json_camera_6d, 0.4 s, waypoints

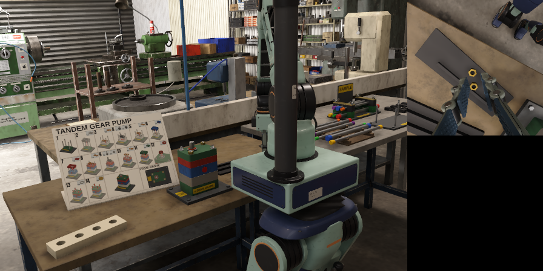R 240 89 1539, 5 96 27, -23 27 -93, 24. Base. Camera 608, -5 -96 -27
{"arm": {"position": [0.240, 0.089, 1.539], "rotation": [0.973, 0.013, -0.231, -0.226, 0.274, -0.935], "gripper": 0.024}, "base": [0.000, 0.000, 0.000]}

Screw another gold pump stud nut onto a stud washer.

{"arm": {"position": [0.244, 0.108, 1.547], "rotation": [0.978, 0.005, -0.207, -0.200, 0.275, -0.940], "gripper": 0.024}, "base": [0.000, 0.000, 0.000]}
